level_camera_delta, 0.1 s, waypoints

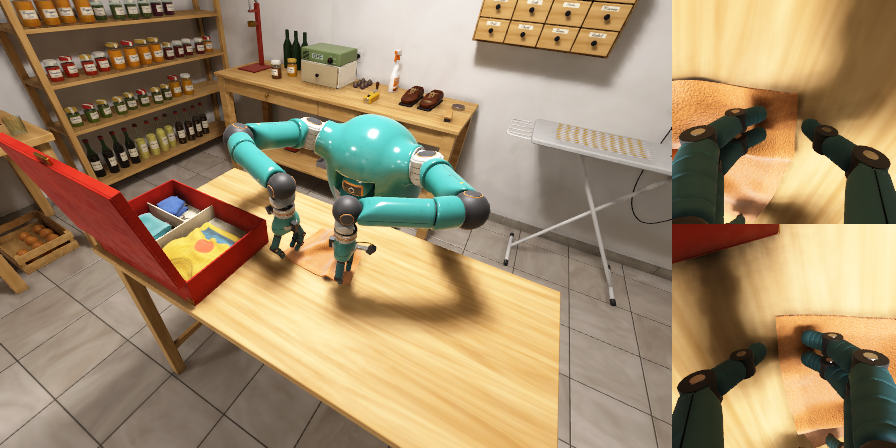R -112 678 703, 2 100 5, 65 -5 76, 33, tips 0 -26 145, 12 24 147, -12 24 147. L 53 682 619, 2 100 6, -26 6 -96, 33, tips 0 26 146, 12 -24 147, -12 -25 147. Base. Camera 714, 3 63 78, 100 -5 0

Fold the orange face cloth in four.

R500504502500501500501t500500500i500500500m500500500 L500504500499501501501t500500500i500499500m500500500 B500499500
